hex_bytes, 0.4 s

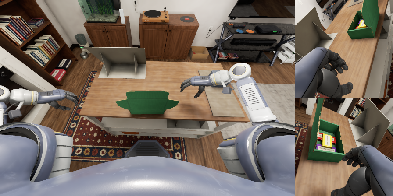R 250 489 329, -17 98 -8, -89 -12 45, 73, tips 15 3 126, 21 92 126, 4 91 125, -12 92 122, -28 93 108. L -415 488 242, 18 98 -3, -76 12 -64, 29, tips 15 -25 124, 21 -69 125, 4 -69 125, -12 -70 122, -28 -72 109. Base. Head 0 60. Camera 1484, 0 86 51, 100 0 0

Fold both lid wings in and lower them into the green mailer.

91C8656DF7E0748A0D8CC8028A67FE80272E80280173B80180073380080472980BA173B477B7FB77F746B20800800800800800800800800800800800800800800800800800800800800
